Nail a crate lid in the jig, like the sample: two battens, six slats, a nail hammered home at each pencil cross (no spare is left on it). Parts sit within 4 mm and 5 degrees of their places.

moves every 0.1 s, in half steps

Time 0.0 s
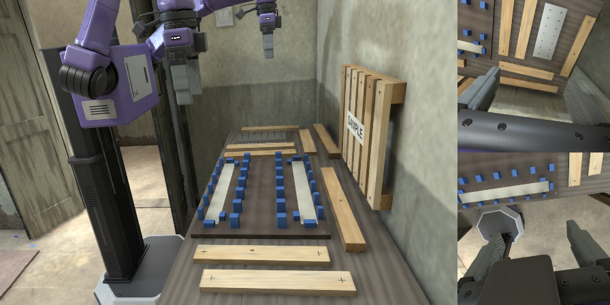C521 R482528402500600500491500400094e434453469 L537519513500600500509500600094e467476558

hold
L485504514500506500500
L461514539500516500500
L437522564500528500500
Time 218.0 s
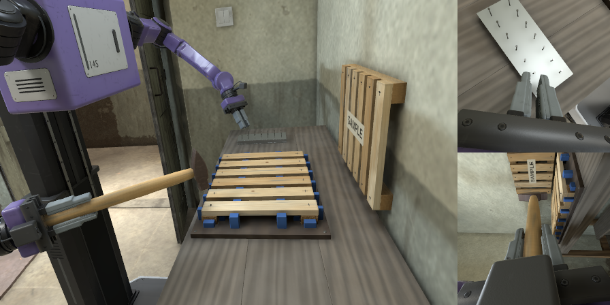C521 R434574373592498539508599486025e398502313 L513587536535581454421500439013e432487578

R460358492519498455500
R435316489521500449500
R453360495
hold
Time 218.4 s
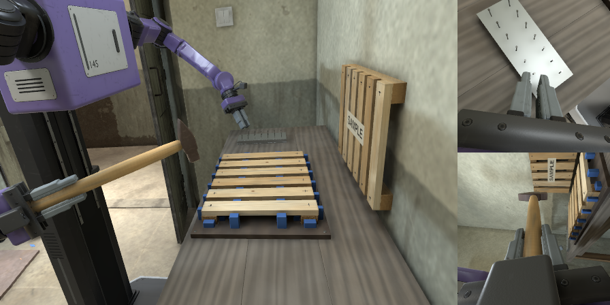C521 R428556372590478538527596493025e390494313 L513587537536581454421500439013e433487578

R497480498
hold
hold
hold
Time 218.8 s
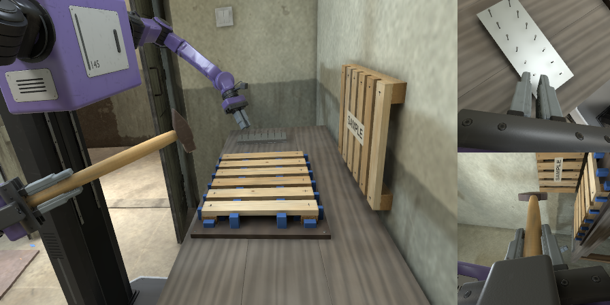C521 R428554371589476538528596494025e389493313 L514587536535582454421500439013e433487578

hold
hold
R499488494503500492500
R502504494502500497500
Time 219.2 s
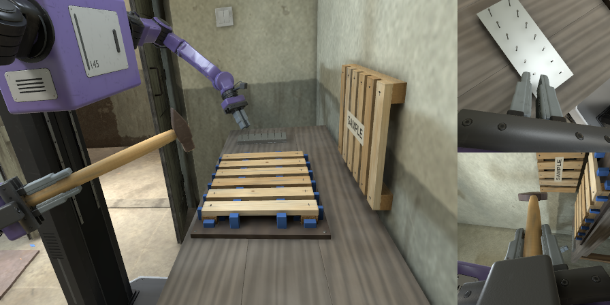C521 R428554371589476538528596494025e388493313 L514587536535581454421500439013e432487578

R532606503489500527500
R568728517475500565500
R556680517479498551500
R502488501502498494500
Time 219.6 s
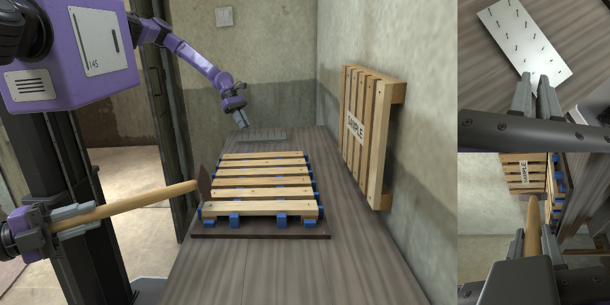C521 R434577373592500539506599486026e401504314 L513587537535581454421500439013e432487578

R445320484523500445500
R434306484520500446500
R466404494512500465500
R527590511490500522500
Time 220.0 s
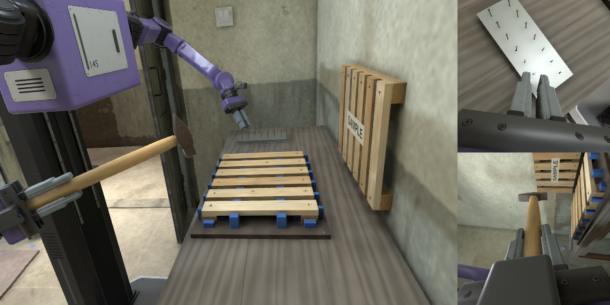C521 R427555371589477538528596494025e389493313 L513587537536581454421500439013e433487578

R577732519474500567500e621604507
R554650513483500542500e575566503
R489452498508500481500e471476497
R432310485523500445500e387400498
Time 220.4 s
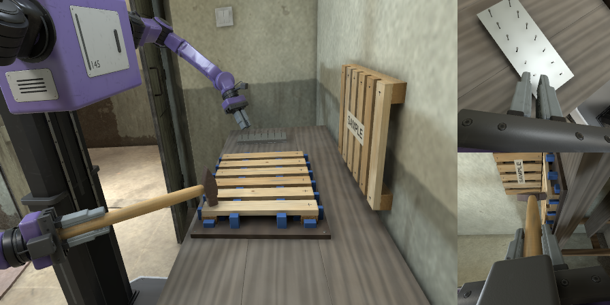C521 R435576372592497539509599487026e401504314 L514587536535582454421500439013e432487578

R432310485520500446500e389392499
R473428496509500477500e466462501
R535612512489500531500e569554498
R576736520474500567500e636610506
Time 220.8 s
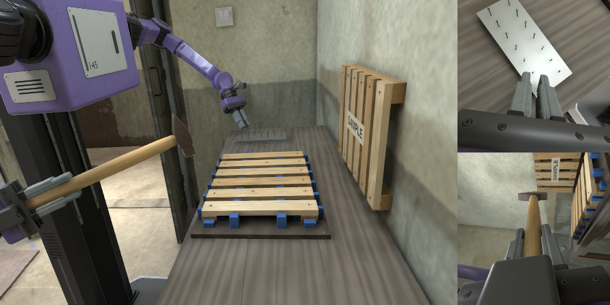C521 R429559371591482538523597492025e390495313 L513586537536581454421500439013e432487578

R547636513485500536500e584566501
R482434498511500473500e475474498
R437320486521500449500e394402496
R440328488518498452500e400402497
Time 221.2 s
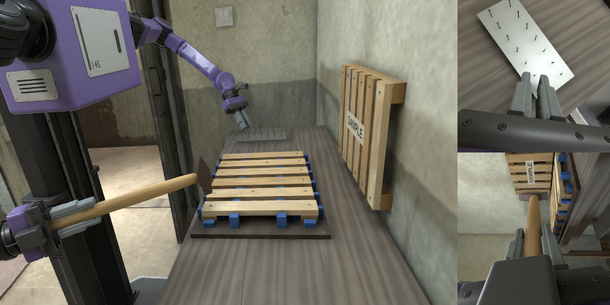C521 R432566371592488538517598491025e394499313 L514587536535582454421500439013e433487578

Re447446503
Re483480503
R501486498e502492501
Re506498499
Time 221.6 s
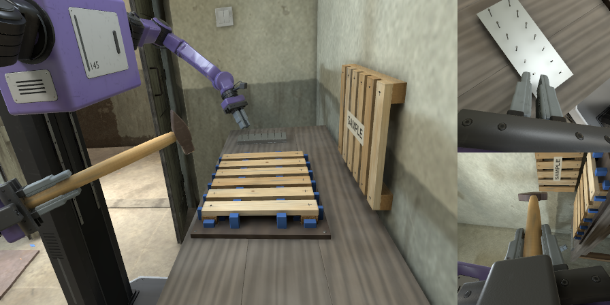C521 R428555371589477539527596494025e386492313 L514587536535581454421500439013e432487578

R497492501e508500498
Re508500498
Re508500498
Re508498498
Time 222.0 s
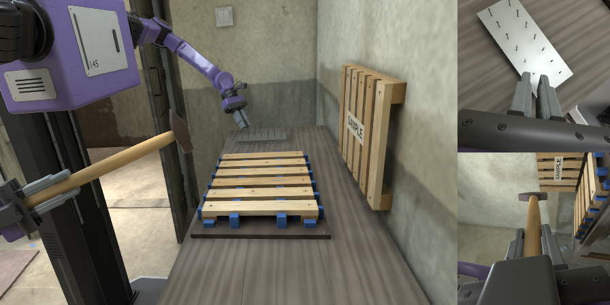C521 R427554371589476539528596494025e386492314 L513587537535581454421500439013e433487578

Re507498497
hold
hold
hold
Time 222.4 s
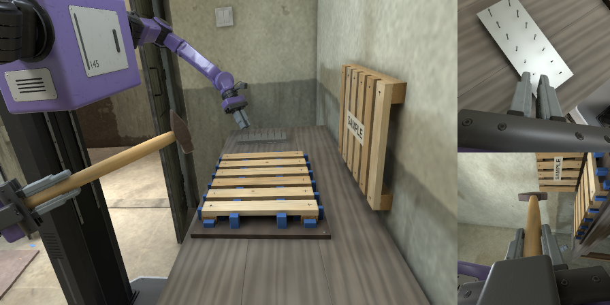C521 R427555371589476539528596494025e386492314 L513587536535581454421500439013e433487578

hold
hold
Re492494502
R501492496e493492500
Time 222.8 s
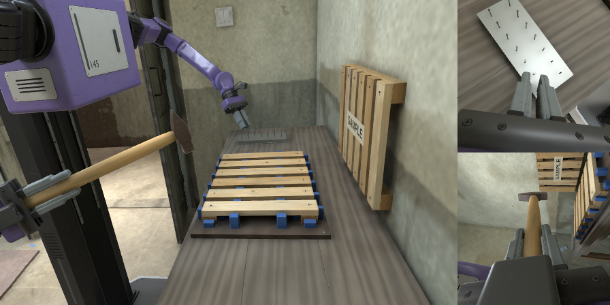C521 R427555371589476539528596494025e386492314 L514587536535581454421500439013e433487578

Re494490501
R501492496501500496500e494490498
R501492496e502492497
Re504492498
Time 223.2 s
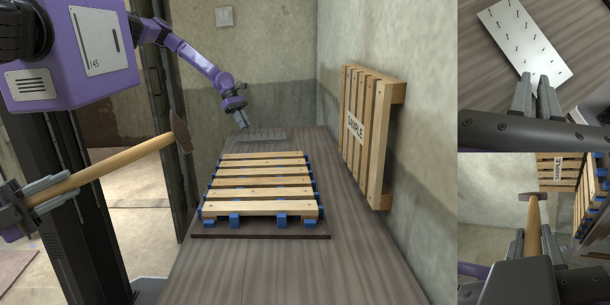C521 R427554370589477539527596494025e384491314 L513587536535581454421500439013e433487578

Re506494499
R501494498502500494500e505496496
Re506496499
R500494500e508498496
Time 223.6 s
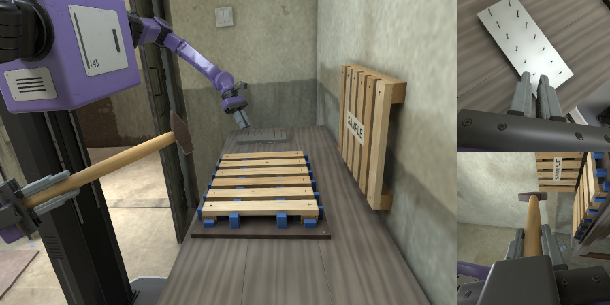C521 R427554370589477539528596494025e384491314 L514587536535581454421500439013e433487578

Re511500495
R501494503e513502495
Re515502496
R501494503503500495500e515504496
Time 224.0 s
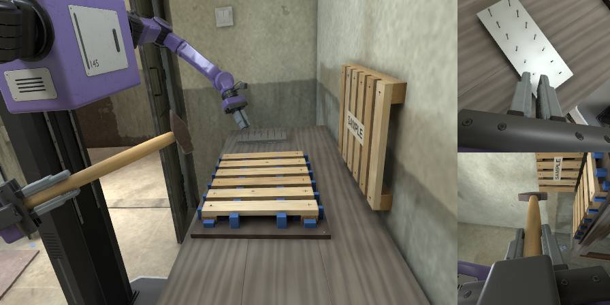C521 R427555370589477539528596494025e385491314 L513587536535581454421500439013e433487578

R501492503505502493500e514502497
Re507500497
Re505500496
Re503496499
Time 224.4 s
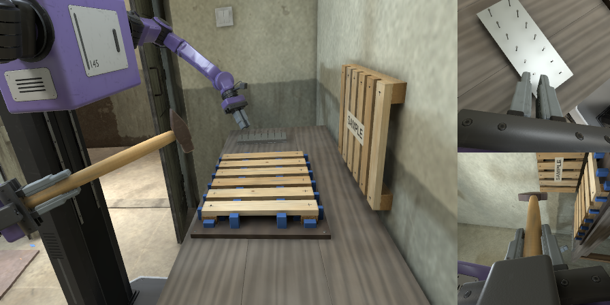C521 R427554371589476538528596494025e386492314 L514587536535581454421500439013e433487578

Re503494499
Re503494499
Re504494498
Re504494498
R501494498e504494498
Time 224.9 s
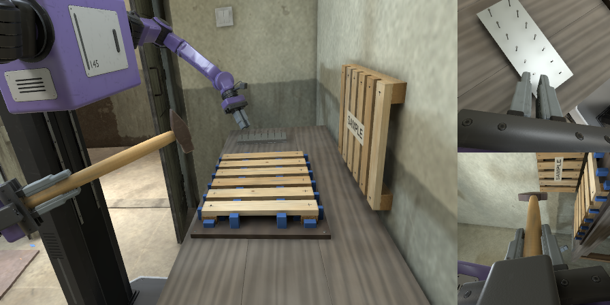C521 R427554371589476538528596494025e385492314 L514587536535581454421500439013e433487578

Re484492502
hold
hold
R502490501503500495500
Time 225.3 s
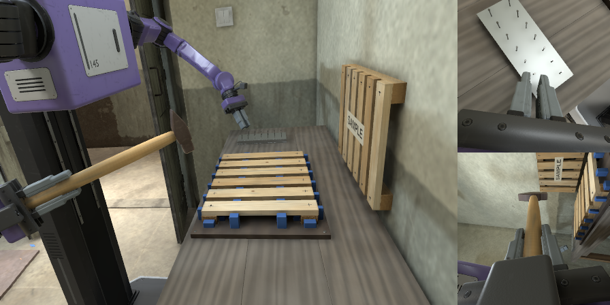C521 R427555371589476538528596494025e384492314 L514587536535581454421500439013e433487578

R507488505506498495500e512500496
R514512507503498502500e564516491
R523550509497498512500e607542488
R531590511491498523500e628560493
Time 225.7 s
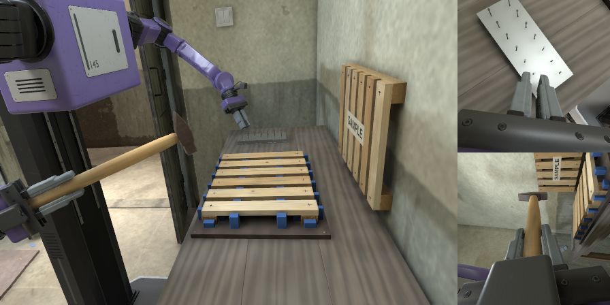C521 R429557372590479539525597495025e391495313 L513587536535581454421500439013e432487578

R536612515488500528500e616568504
R536620518489500531500e599572514
R535624516489500531500e581566519
R533624515487500533500e569560523
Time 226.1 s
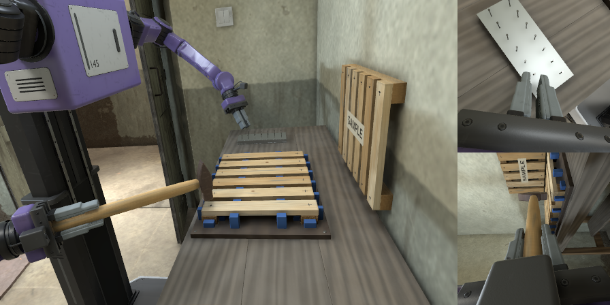C521 R434576374592500540506599487025e408505314 L514587536535581454421500439013e433487578

R528606512489500527500e556548521
R508550503493500522500
R490472493500500500500
R473410486507502483500
